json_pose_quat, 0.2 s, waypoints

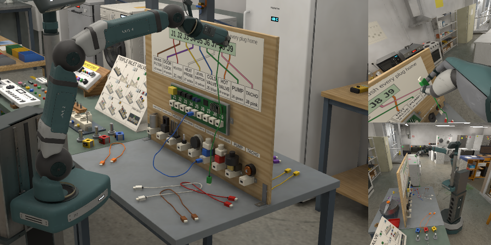R 390 527 614, -12 82 -56, 99 9 -9, 5, tips 17 32 125, 18 60 126, 6 45 63. Base. Camera 1172 -1227 995, -44 83 -33, 88 47 -1
{"arm": {"position": [0.390, 0.527, 0.614], "rotation": [0.369, -0.612, -0.637, -0.287], "gripper": 0.005, "thumb": [0.017, 0.032, 0.125], "index": [0.018, 0.060, 0.126], "middle": [0.006, 0.045, 0.063]}, "base": [0.000, 0.000, 0.000]}

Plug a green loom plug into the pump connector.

{"arm": {"rotation": [0.369, -0.613, -0.637, -0.288], "gripper": 0.000, "thumb": [0.020, 0.052, 0.119], "index": [0.019, 0.041, 0.119]}}
